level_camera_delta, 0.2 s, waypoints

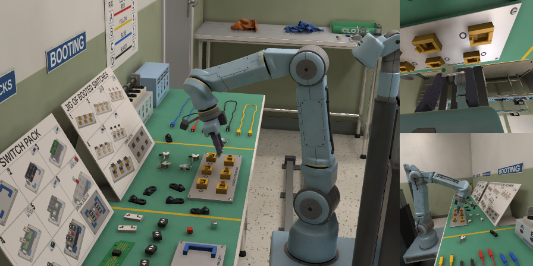R 76 652 1611, 35 94 -7, 11 3 99, 43. Base. Camera 730, 1 36 93, 100 -2 0

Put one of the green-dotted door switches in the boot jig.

R514505460503505468490
